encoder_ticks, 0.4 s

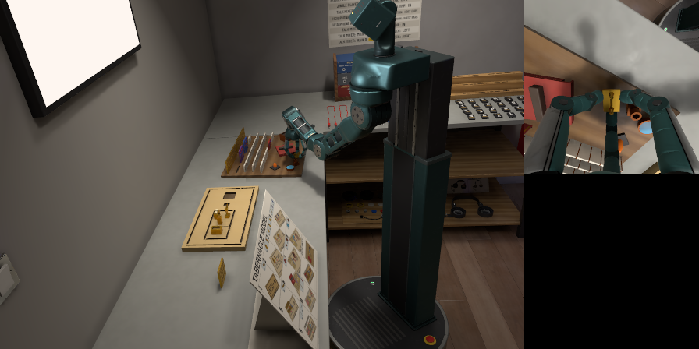R joints 85 43 69 -25 -79 -143, 82 -571 45, 0 0 -100, 57 82 -1, 27, tips 0 -22 152, 19 11 153, -19 11 152. Torso joints 605. Base. Camera 902 1112 992, -31 -82 -48, -91 41 -11
3018,2532,2833,1767,1146,419,27,0,-22,152,19,11,153,-19,11,152,605,0,0,2048

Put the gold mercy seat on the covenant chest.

3018,2536,2839,1768,1137,414,12,0,-16,150,12,6,150,-12,7,150,605,0,0,2048
